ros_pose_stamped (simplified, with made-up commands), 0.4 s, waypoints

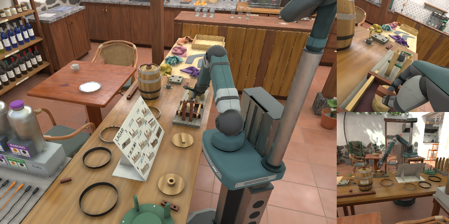R -7 -638 127, 28 -17 -95, -53 -85 0, 1, tips 17 36 124, 17 59 125, 7 45 62. Base. Camera 522 729 1049, -21 -79 -57, -97 25 0
pose: {position: {x: -0.0065, y: -0.6376, z: 0.1268}, orientation: {x: 0.948, y: -0.272, z: 0.159, w: 0.044}}
gripper: {position: 0.0012}
thumb: {thumb_x: 0.0167, thumb_y: 0.0362, thumb_z: 0.1240}
index: {index_x: 0.0170, index_y: 0.0593, index_z: 0.1250}
middle: {middle_x: 0.0067, middle_y: 0.0453, middle_z: 0.0623}
base: {forward: 0.0000, left: 0.0000, turn_left: 0.000}

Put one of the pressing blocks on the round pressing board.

pose: {position: {x: -0.0066, y: -0.6361, z: 0.1161}, orientation: {x: 0.954, y: -0.254, z: 0.149, w: 0.050}}
gripper: {position: 0.0003}
thumb: {thumb_x: 0.0176, thumb_y: 0.0521, thumb_z: 0.1180}
index: {index_x: 0.0186, index_y: 0.0435, index_z: 0.1191}
middle: {middle_x: 0.0067, middle_y: 0.0454, middle_z: 0.0622}
base: {forward: 0.0000, left: 0.0000, turn_left: -0.001}
